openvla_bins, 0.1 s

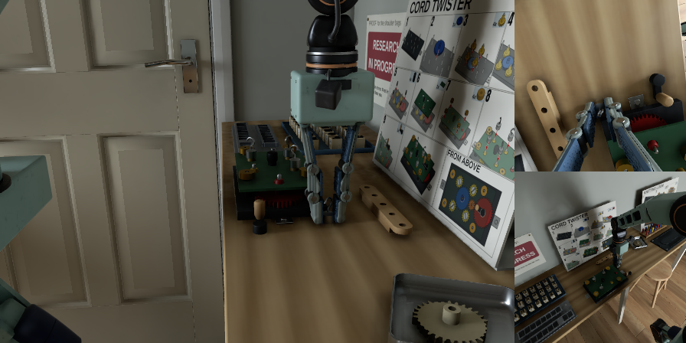R 97 48 630, 2 95 31, -100 5 -6, 17. Base. Camera 261, -2 -95 -30

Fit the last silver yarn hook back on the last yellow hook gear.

128 119 125 128 128 128 0 128 128 128
